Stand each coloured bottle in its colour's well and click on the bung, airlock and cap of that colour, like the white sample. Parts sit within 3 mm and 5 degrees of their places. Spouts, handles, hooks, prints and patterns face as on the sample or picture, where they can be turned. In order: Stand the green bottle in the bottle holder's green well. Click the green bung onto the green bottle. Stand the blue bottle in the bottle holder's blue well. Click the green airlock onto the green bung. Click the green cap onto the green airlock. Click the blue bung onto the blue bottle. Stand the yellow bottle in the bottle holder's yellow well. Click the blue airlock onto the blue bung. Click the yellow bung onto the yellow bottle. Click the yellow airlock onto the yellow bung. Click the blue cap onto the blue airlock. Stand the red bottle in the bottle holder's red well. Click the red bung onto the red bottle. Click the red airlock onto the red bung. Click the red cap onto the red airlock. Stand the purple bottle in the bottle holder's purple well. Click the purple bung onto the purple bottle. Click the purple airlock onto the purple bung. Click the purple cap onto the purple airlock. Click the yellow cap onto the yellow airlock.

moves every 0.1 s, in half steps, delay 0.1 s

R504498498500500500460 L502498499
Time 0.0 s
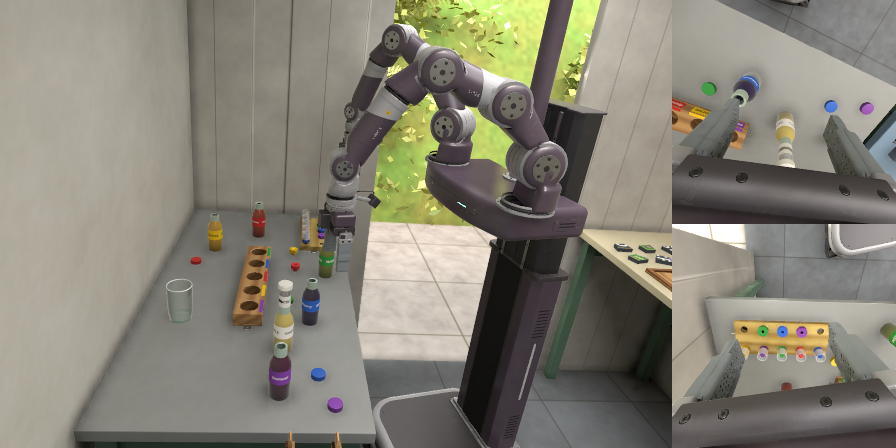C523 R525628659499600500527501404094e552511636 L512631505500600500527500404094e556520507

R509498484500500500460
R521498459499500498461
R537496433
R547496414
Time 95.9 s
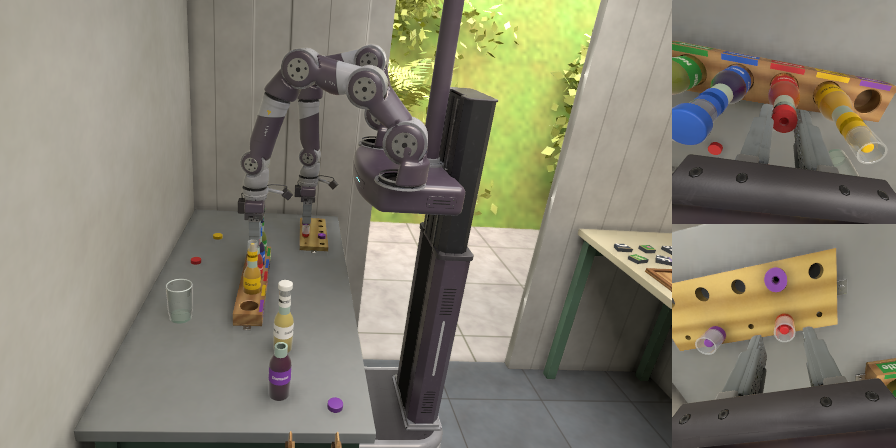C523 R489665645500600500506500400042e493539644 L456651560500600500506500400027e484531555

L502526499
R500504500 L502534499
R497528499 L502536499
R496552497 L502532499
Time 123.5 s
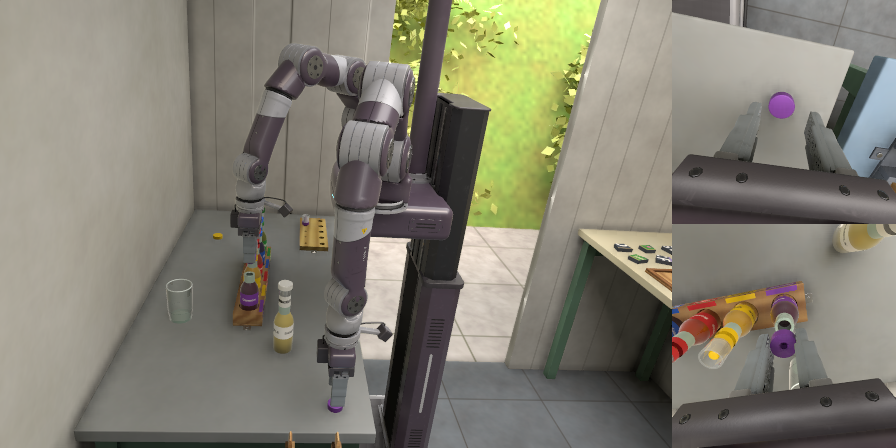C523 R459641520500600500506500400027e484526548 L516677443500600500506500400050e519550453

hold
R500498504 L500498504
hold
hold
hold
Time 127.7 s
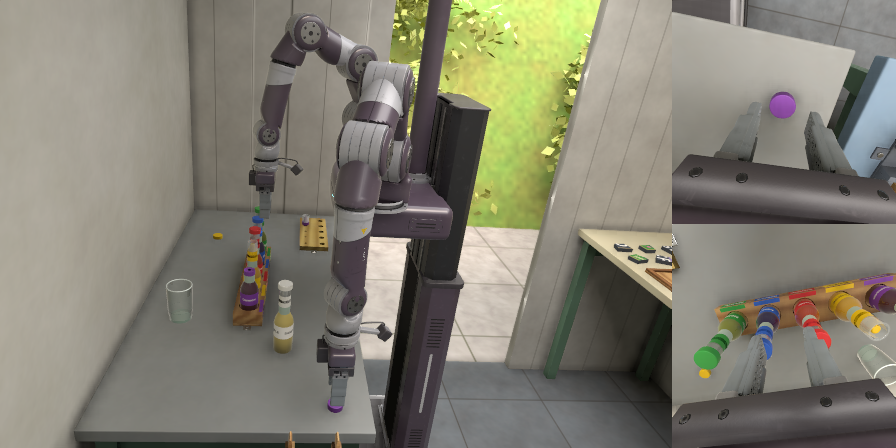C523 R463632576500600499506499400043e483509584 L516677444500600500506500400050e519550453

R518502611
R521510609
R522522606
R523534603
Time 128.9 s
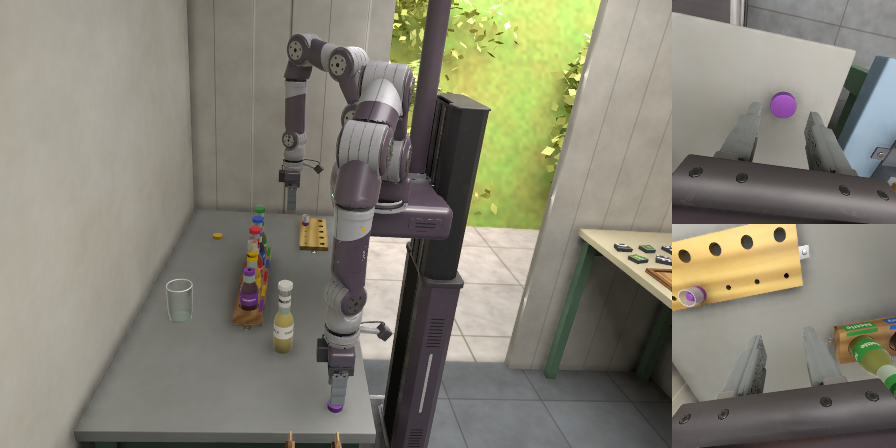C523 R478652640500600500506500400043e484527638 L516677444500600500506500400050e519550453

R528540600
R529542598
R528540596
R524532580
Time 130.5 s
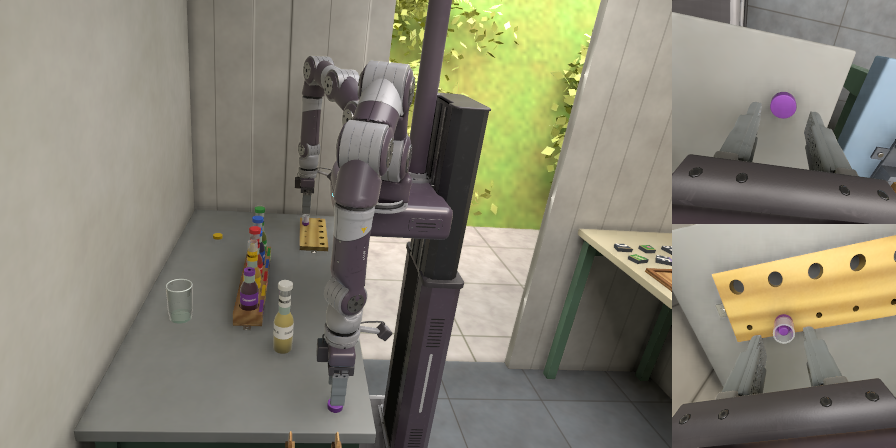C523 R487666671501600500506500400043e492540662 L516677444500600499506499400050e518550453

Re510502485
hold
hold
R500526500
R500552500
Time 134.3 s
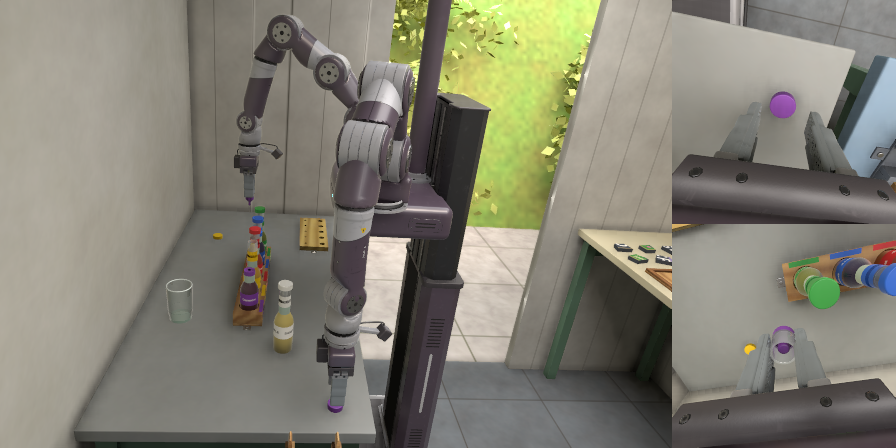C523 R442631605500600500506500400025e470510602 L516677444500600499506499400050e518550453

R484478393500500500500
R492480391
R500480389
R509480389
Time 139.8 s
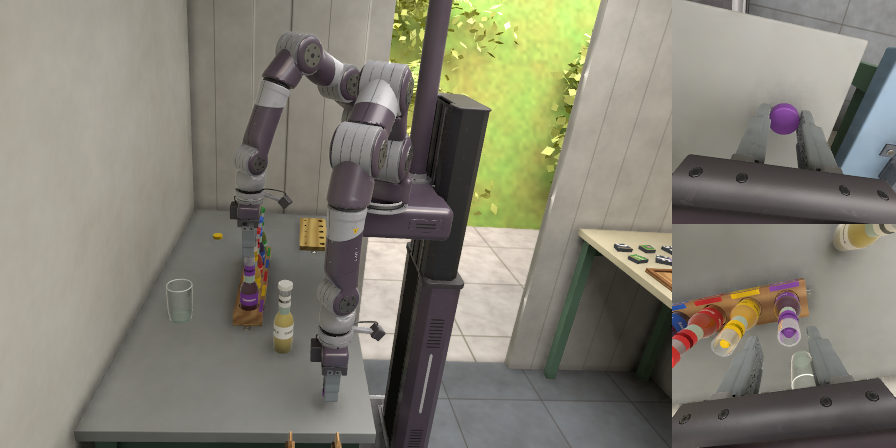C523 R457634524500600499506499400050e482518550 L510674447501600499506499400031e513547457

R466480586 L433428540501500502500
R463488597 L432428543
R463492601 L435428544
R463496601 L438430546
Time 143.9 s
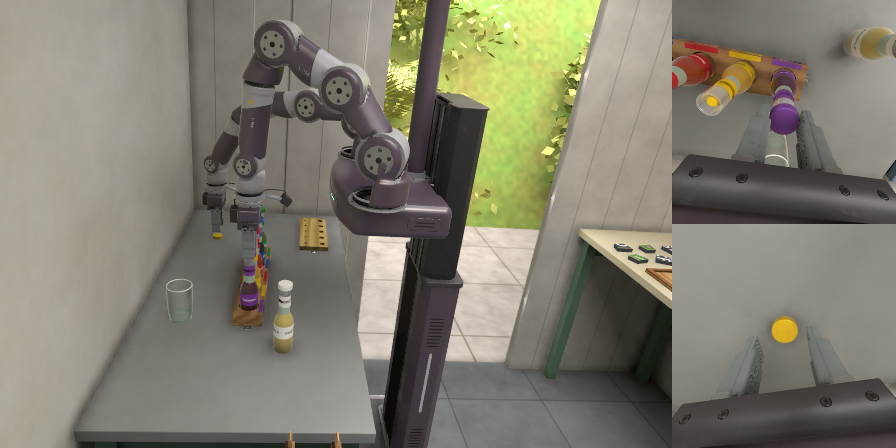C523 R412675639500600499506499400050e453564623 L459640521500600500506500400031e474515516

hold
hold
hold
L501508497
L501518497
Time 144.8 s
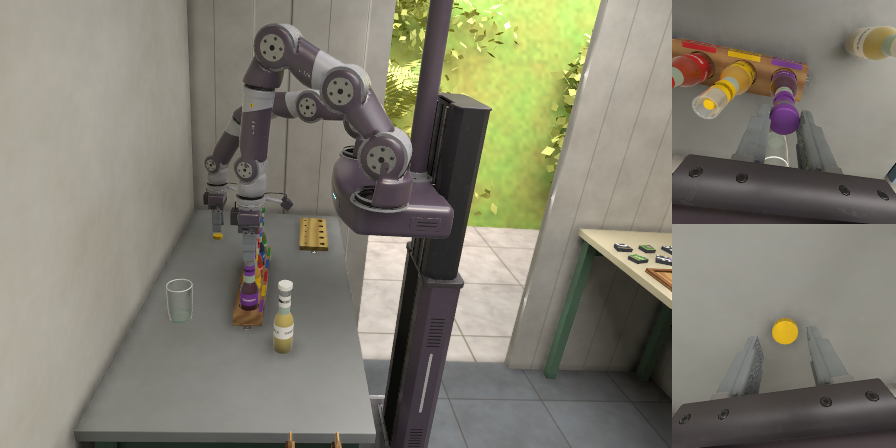C523 R412677639500600499506499400050e453567623 L459641521499600500507500400032e473516516

R498540496 L504514498
R497526499 L504498498
R499510498 L504494498
hold
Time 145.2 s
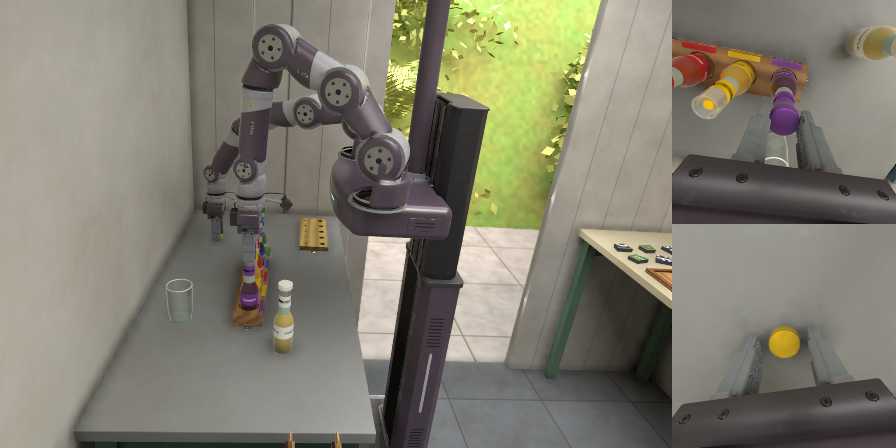C523 R411684639501600499506499400050e453574623 L459641521500600500506500400031e474516516

hold
L504494498
R502498499
hold
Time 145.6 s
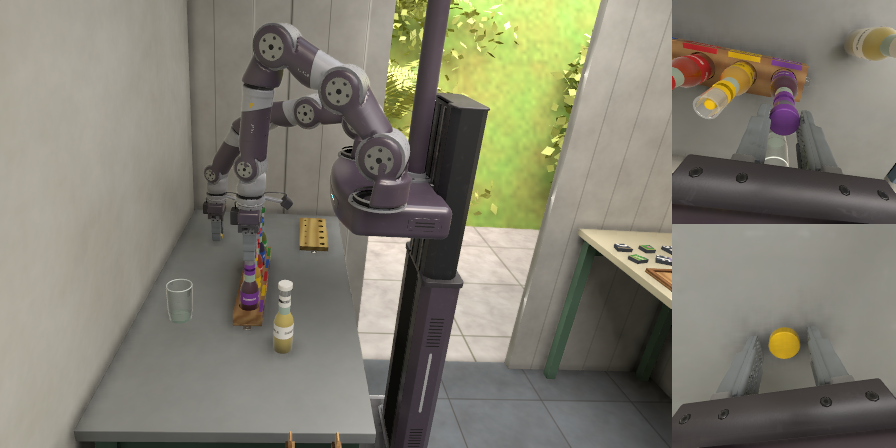C523 R412683639500600499506499400050e453573623 L459641521500600500506500400031e474515516

R502498499500500500460 L502498499500500500511
R502498499500500500460 L504498498
R502498499500500500465
hold
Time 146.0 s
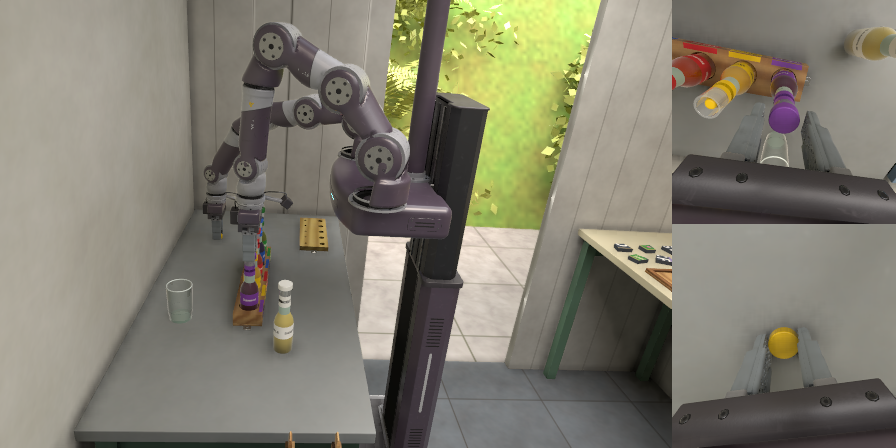C523 R411683639500600499506499400031e453574623 L459641521500600500506500400042e474515516

R503492496 L501496497
R506472490 L501480493
R511450478 L503464485
R521438455 L507464462
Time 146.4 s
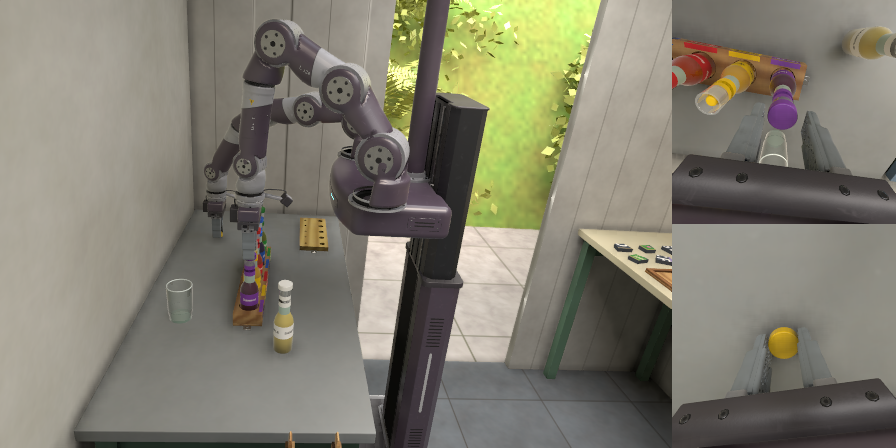C523 R412678637500600499506499400031e453566622 L459637519500600500506500400042e477512515

R532432433 L511474440
R538432421 L512484421
R538434419 L513490409
R538436419 L513494409
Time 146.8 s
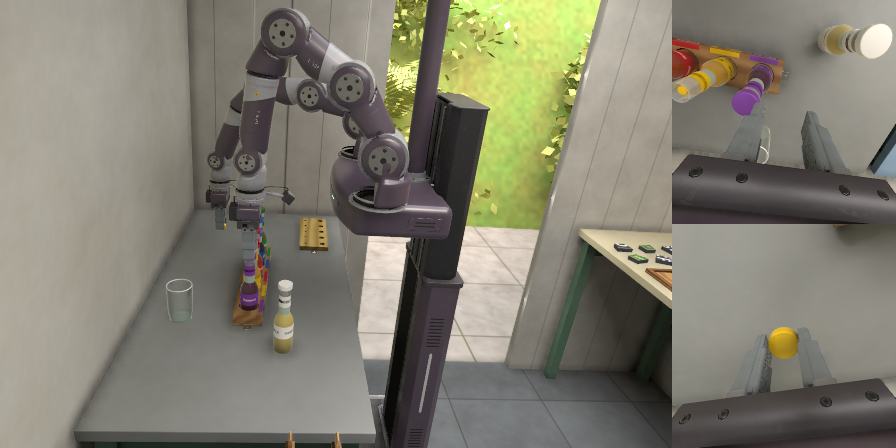C523 R419664621499600500506500400031e453547613 L461633504500600500506500400042e479508503

R539436420 L514496416
R538438419 L513498434
R541442415 L509498457
R541444415 L505498479
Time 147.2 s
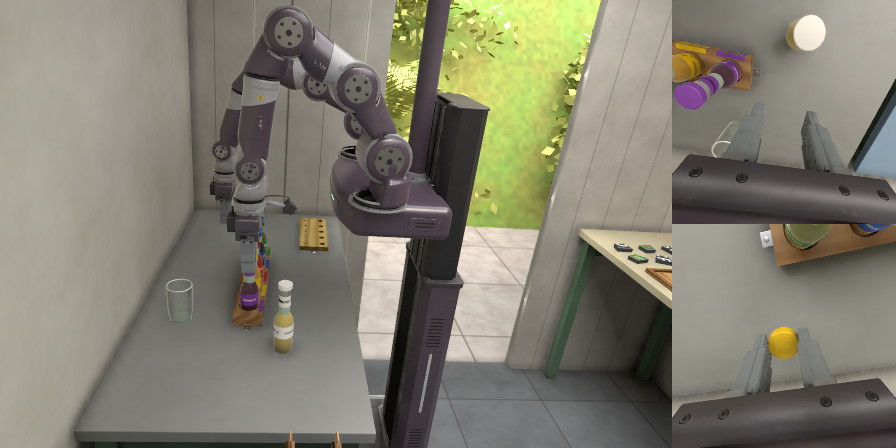C523 R428652604500600500506500400031e457532601 L463632490500600500506500400042e481507492

R542444417
R541444415
R541444415e530446441 Le500502500
R541444415500500500500
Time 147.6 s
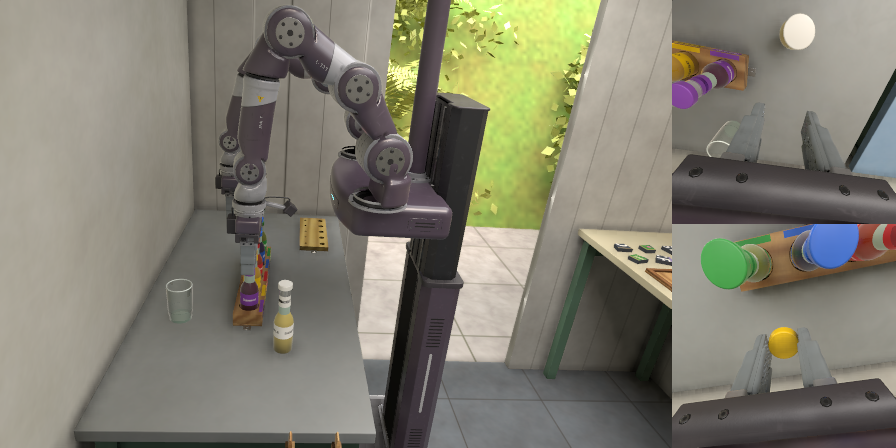C523 R436640586500600500506500400031e464519589 L463632489500600500506500400042e481507492

R540448413
R543460410
R545472406
R546484403
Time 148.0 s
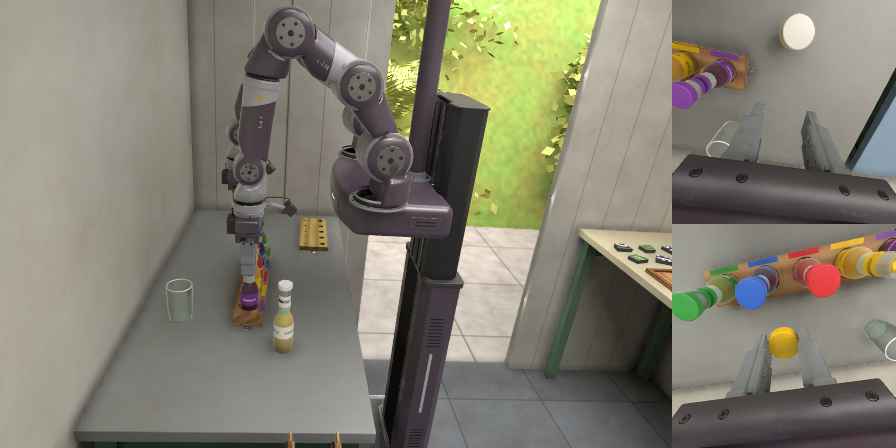C523 R445631566499600500506500400031e473511576 L463632489500600500506500400042e481507492

R548492402
R546496403
R543496410
R535496429
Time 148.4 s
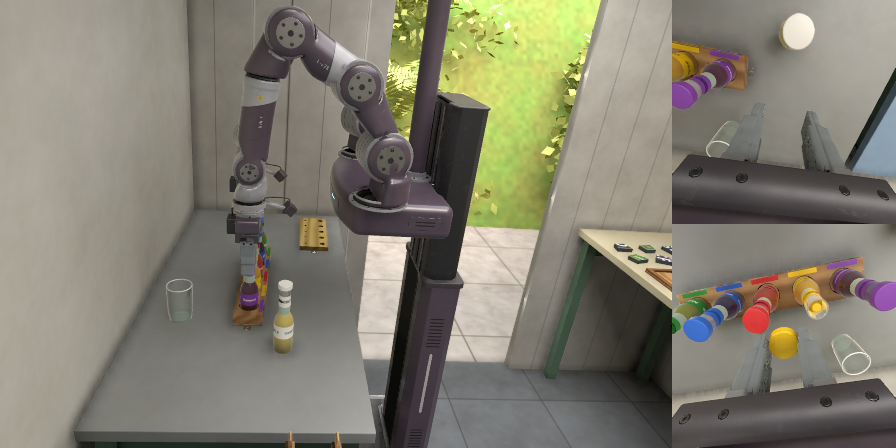C523 R455630546500600500506500400031e480511563 L463632489500600500506500400042e481507492

R523498454
R512500480 L501498502
R506500494
hold
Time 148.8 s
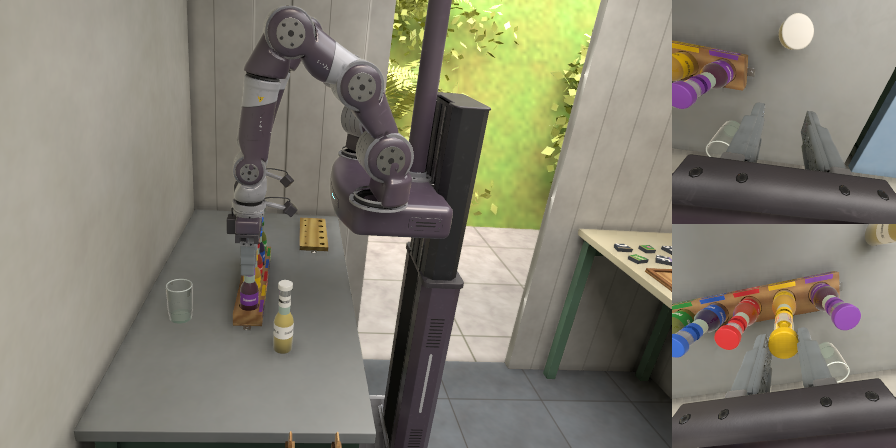C523 R458630540500600499506499400031e482511559 L463632489500600500506500400042e481507492

R501498502
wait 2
L502498504
R502498504
L502498504
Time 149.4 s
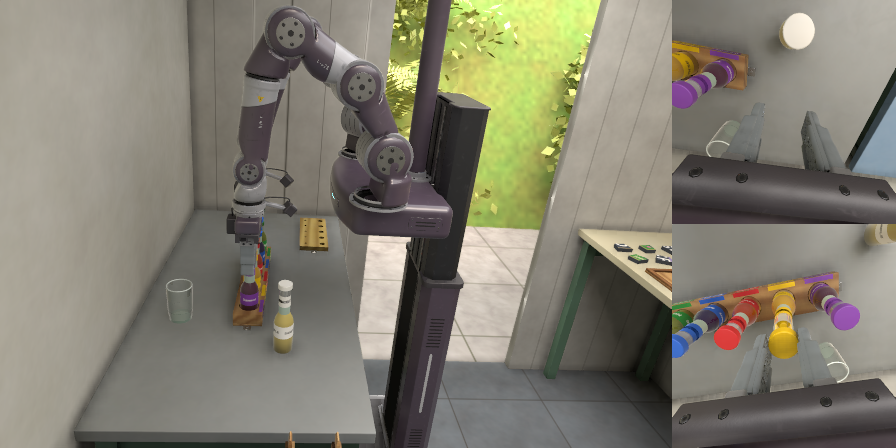C523 R458630540500600499506499400031e482511559 L463632489500600500506500400042e481507492

hold
hold
R501502502
R503520501
R503536501
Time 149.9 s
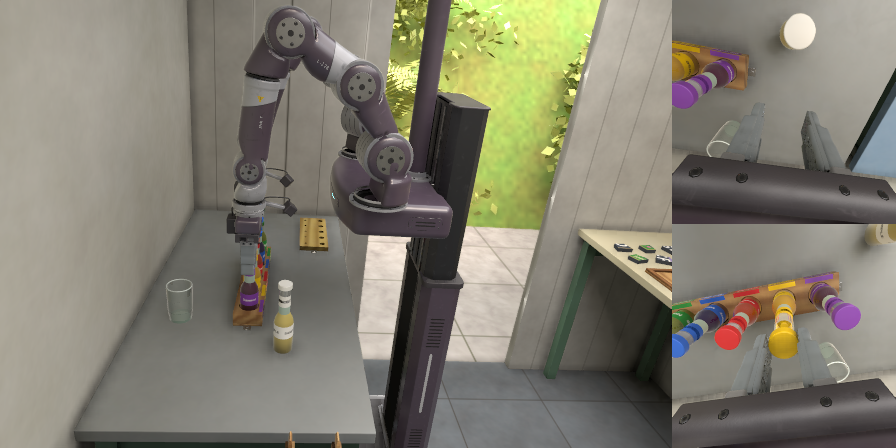C523 R457631540500600499506499400031e481512559 L463632489500600500506500400042e481507492

R503536501
R501526502
R504520503
R504514503
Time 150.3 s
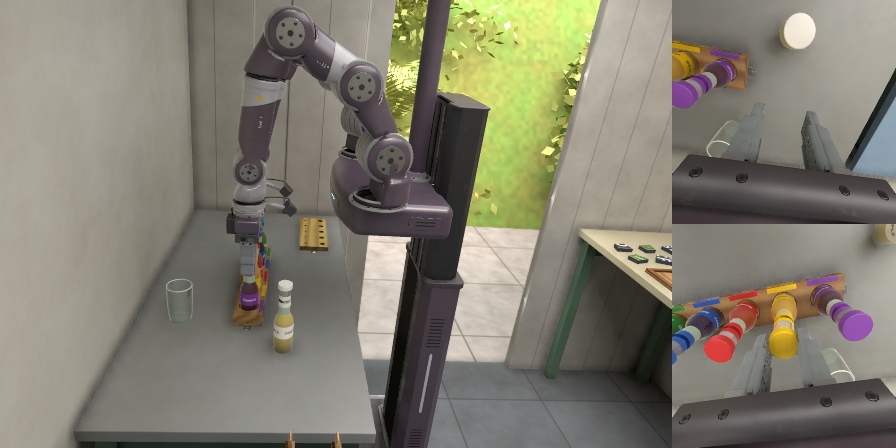C523 R458638540500600499506499400031e478517556 L463632489500600500506500400042e481507492

hold
R501502502
hold
hold
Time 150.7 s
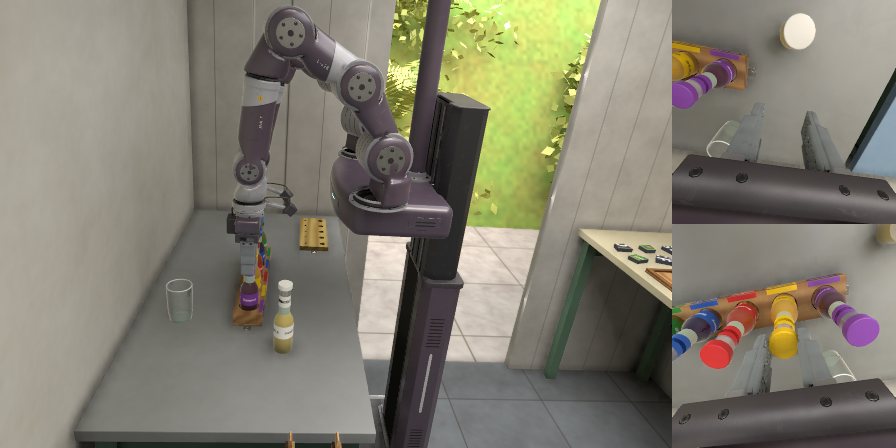C523 R458640540500600499506499400031e478518556 L463632489500600500506500400042e481507492

R503506501
R503516501
R504526503
R504532503
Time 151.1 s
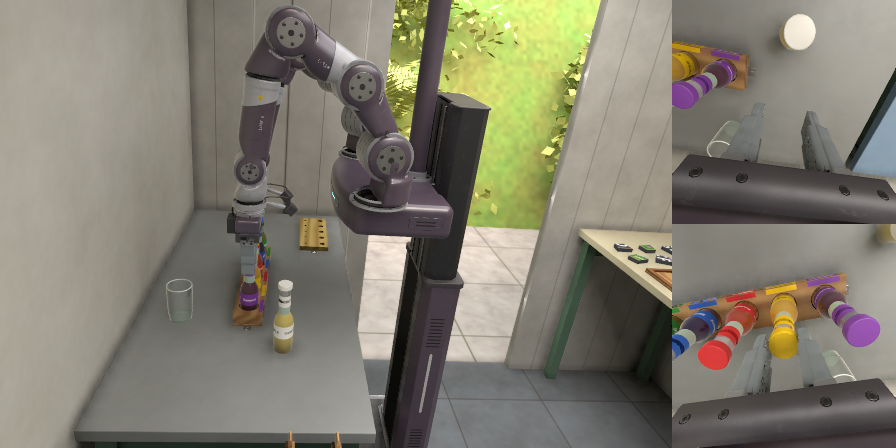C523 R458640540500600499506499400031e477519556 L463632489500600500506500400042e481507492

R504534503
R504530503
R504514503
R504498503
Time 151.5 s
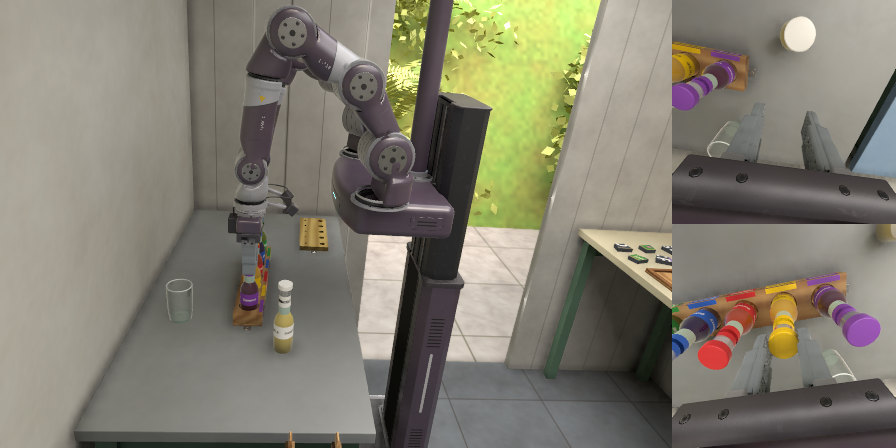C523 R457640540499600499506499400031e477519556 L463632489500600500506500400042e481508492

R504494503
hold
hold
hold
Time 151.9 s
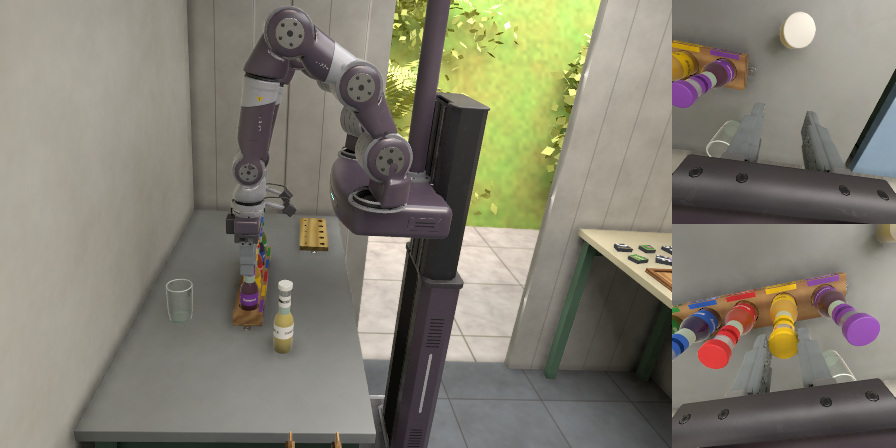C523 R458640540500600499506499400031e478518556 L463632489500600500506500400042e481507492

hold
R501496502502500499512
hold
R504498503
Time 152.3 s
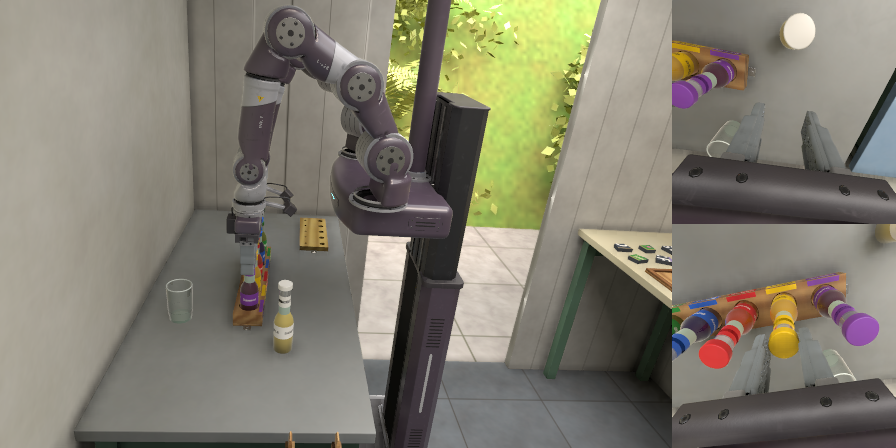C523 R458639540500600499506499400043e478518556 L463632489500600500506500400042e481507492

hold
hold
R501484502
R501462502
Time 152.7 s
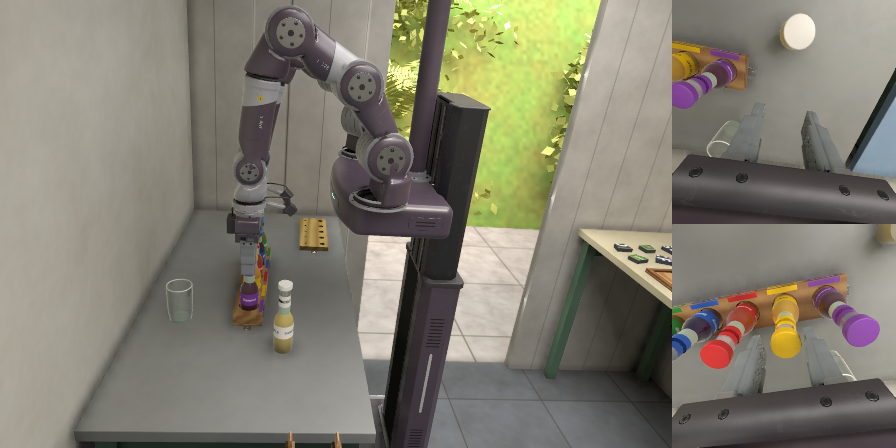C523 R458638540500600500506500400043e478517556 L463632489500600500506500400042e481507492

R501440502
R503426501
R503432501
R501450502
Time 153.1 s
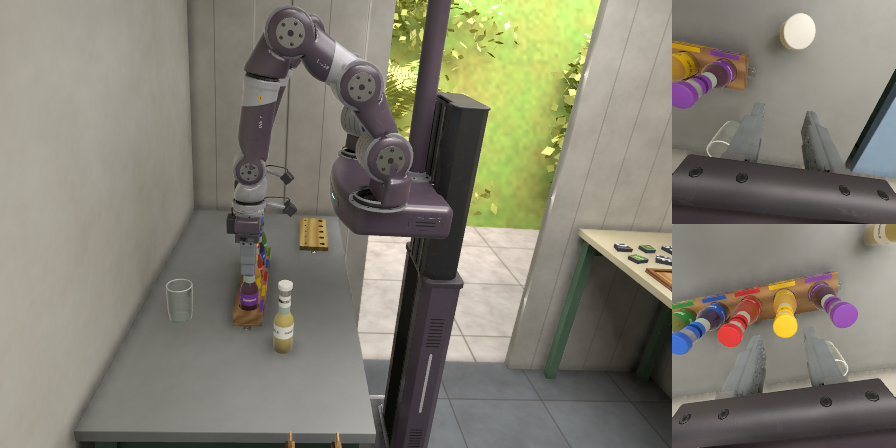C523 R458624540500600499506499400043e485507561 L463632489500600500506500400042e481507492

R501472502
hold
hold
hold
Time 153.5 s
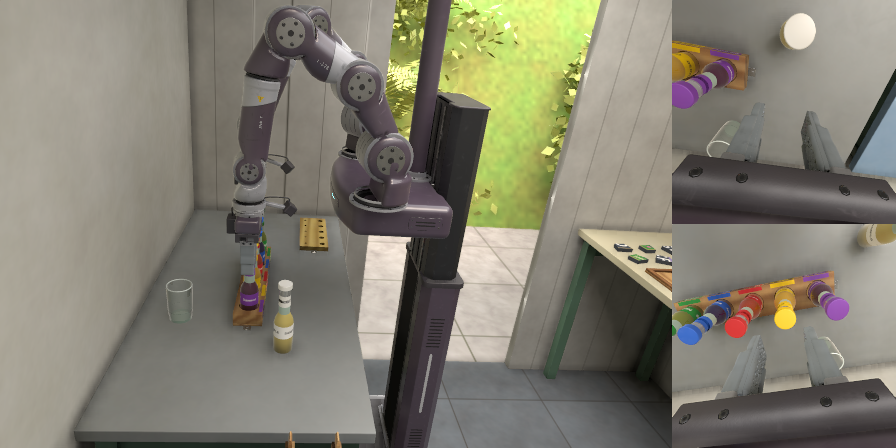C523 R458621540500600500506500400043e486505563 L463632489500600500506500400042e481507492

hold
hold
hold
R501498502
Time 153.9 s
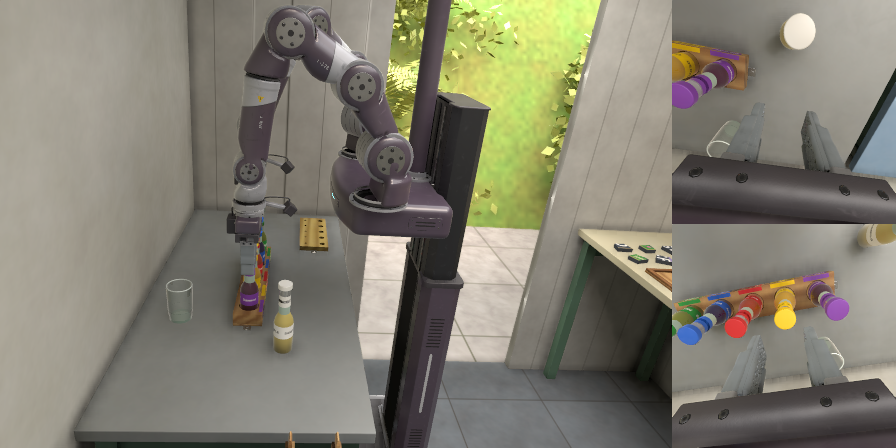C523 R458621540500600500506500400043e486505562 L463632489500600500506500400042e481507492

hold
hold
hold
hold
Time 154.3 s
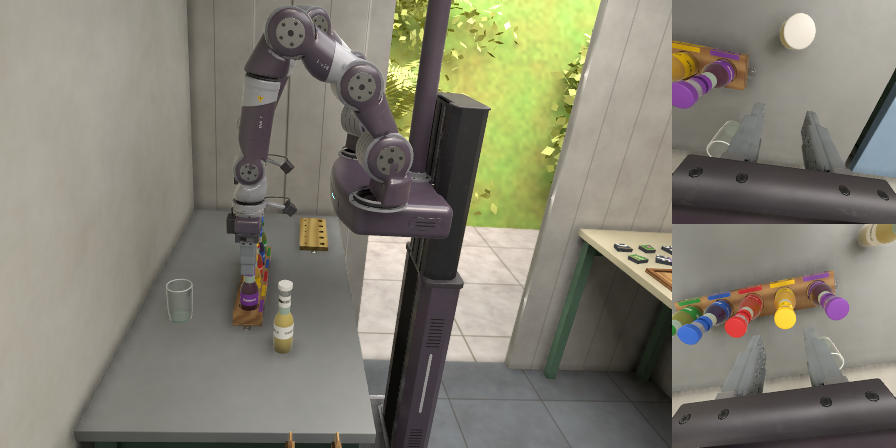C523 R458621540500600500506500400043e486505563 L463632489500600500506500400042e481507492

done
